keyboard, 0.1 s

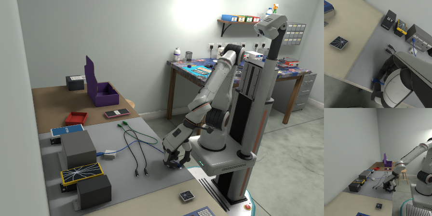R 137 726 903, 19 98 0, -92 18 -35, 0, tips 24 51 154, 26 83 156, 9 62 105, -14 57 94, -31 56 84. Base. Camera 727, 4 44 90, 100 -8 0

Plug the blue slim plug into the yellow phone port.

> a1 x1
